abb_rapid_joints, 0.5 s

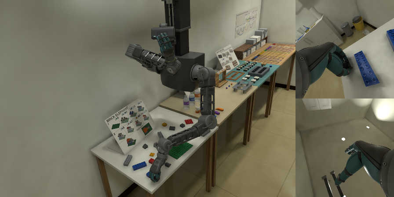R joints 127 -7 -97 93 -25 -96 -31, 396 159 1603, 11 -41 91, 63 73 25, 96, tips 15 -12 123, 21 106 124, 4 106 125, -13 107 122. L joints 22 19 -25 78 10 -58 27, 622 237 781, -1 1 -100, -100 -7 1, 30, tips 15 -23 124, 23 -69 125, 6 -67 126, -10 -40 66. Torso joints 402. Base. Camera 1350 999 1862, -62 -64 -44, -68 73 -11
T_ROB_R: MoveAbsJ [126.5,-7.1,-97.2,93.5,-25.0,-96.2,-31.3], vmax, fine, tool0;
T_ROB_R: g_MoveTo 96.0;
T_ROB_R: Set_thumb [15.0,-12.0,123.1];
T_ROB_R: Set_index [21.1,105.6,124.2];
T_ROB_R: Set_middle [4.0,106.3,125.3];
T_ROB_R: Set_ring [-12.5,106.7,121.6];
T_ROB_L: MoveAbsJ [21.6,19.1,-24.6,78.2,9.6,-58.2,26.6], vmax, fine, tool0;
T_ROB_L: g_MoveTo 29.9;
T_ROB_L: Set_thumb [15.3,-23.2,124.4];
T_ROB_L: Set_index [23.3,-69.2,124.8];
T_ROB_L: Set_middle [6.1,-67.1,125.6];
T_ROB_L: Set_ring [-10.2,-40.3,66.1];
Set_torso [401.8];
Set_base [0.0,0.0,0.0];

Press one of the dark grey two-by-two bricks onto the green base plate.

T_ROB_R: Set_thumb [14.9,-12.0,123.1];
T_ROB_L: MoveAbsJ [19.7,20.8,-23.8,85.1,10.2,-62.7,26.9], vmax, fine, tool0;
T_ROB_L: g_MoveTo 26.7;
T_ROB_L: Set_thumb [15.2,-24.8,123.9];
T_ROB_L: Set_index [23.4,-62.9,125.4];
T_ROB_L: Set_middle [6.1,-66.4,124.7];
T_ROB_L: Set_ring [-10.2,-40.3,66.2];
Set_base [-0.1,0.0,0.0];
